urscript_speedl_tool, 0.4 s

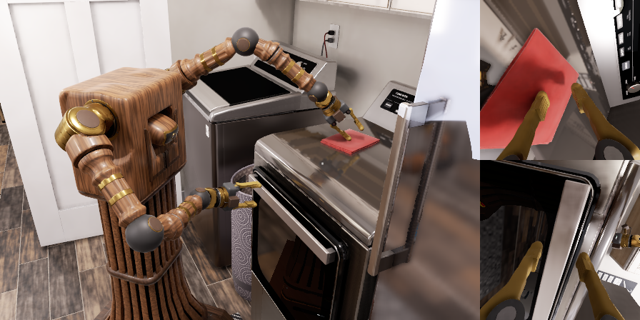R 51 717 1160, 85 21 48, 19 -98 8, 60. L 414 547 1322, 70 72 3, 71 -70 4, 40. Camera 1582, 0 45 89, 100 0 0

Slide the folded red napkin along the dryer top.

speedl(in_tool([-0.005, -0.001, 0.044, 0.00, 0.00, 0.00]), a=5) # right
rq_move(102) # right
speedl(in_tool([0.157, -0.103, -0.097, 0.00, 0.00, 0.01]), a=5) # left
rq_move(152) # left
